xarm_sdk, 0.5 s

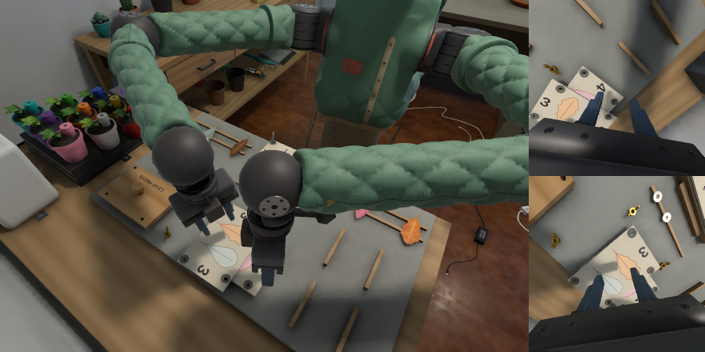R 817 -175 94, -11 7 -99, -82 55 13, 48. L 867 -40 104, 10 3 -99, 94 32 11, 46. Camera 1068 40 598, -60 -26 -75, -40 92 0
right.set_servo_cartesian([817.3, -175.3, 94.2, 172.5, -0.3, -124.0])
right.set_gripper_position(368)
left.set_servo_cartesian([867.0, -39.6, 104.3, 173.9, 0.2, 108.5])
left.set_gripper_position(359)

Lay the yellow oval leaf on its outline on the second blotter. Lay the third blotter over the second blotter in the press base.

right.set_servo_cartesian([892.4, -171.3, 78.3, 164.6, -0.1, -100.7])
right.set_gripper_position(419)
left.set_servo_cartesian([767.7, -115.2, 102.9, 165.1, -0.3, 83.7])
left.set_gripper_position(428)
